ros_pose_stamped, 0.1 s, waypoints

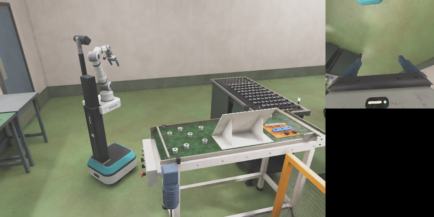R 315 96 376, 41 0 -91, 0 100 1, 110. Base. Camera -1384 -1912 932, 72 56 -41, 60 -80 -3
pose: {position: {x: 0.3145, y: 0.0961, z: 0.3760}, orientation: {x: 0.002, y: 0.978, z: 0.002, w: 0.209}}
gripper: {position: 0.1100}
base: {forward: 0.0000, left: 0.0000, turn_left: 0.000}

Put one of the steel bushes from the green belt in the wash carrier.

pose: {position: {x: 0.3130, y: 0.0980, z: 0.3761}, orientation: {x: 0.001, y: 0.978, z: 0.002, w: 0.209}}
base: {forward: 0.0785, left: -0.0072, turn_left: -0.146}
